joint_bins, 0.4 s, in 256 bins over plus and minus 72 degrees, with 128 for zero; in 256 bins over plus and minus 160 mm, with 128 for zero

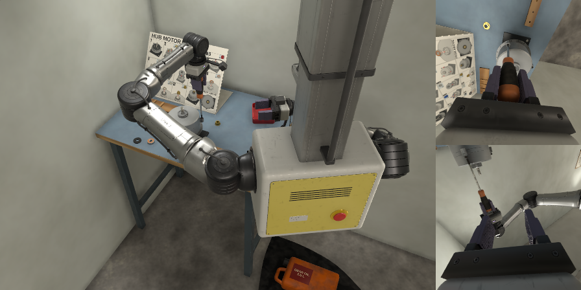R joints 47 27 -56 111 110 -33 -48, 452 62 1008, -3 100 0, -100 -3 0, 56. L joints 105 47 -94 91 100 -97 105, 560 286 1073, 0 0 -100, -87 49 0, 29. Torso joints 272. Base. Camera -668 272 1922, 72 -3 -69, -8 -100 -4

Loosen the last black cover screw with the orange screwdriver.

128 128 128 128 128 128 128 151 125 129 133 128 126 125 37 62 127 128 128 128
